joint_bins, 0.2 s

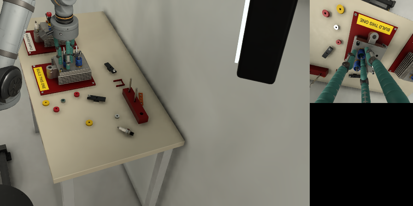R joints 25 -74 35 97 -15 56 -26, 461 224 947, -1 0 -100, -86 51 1, 33. Torso joints 780. Base. Camera 224 -830 1808, 40 59 -70, 89 -42 15

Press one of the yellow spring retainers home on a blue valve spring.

128 128 128 128 128 129 128 79 128 128 128 128
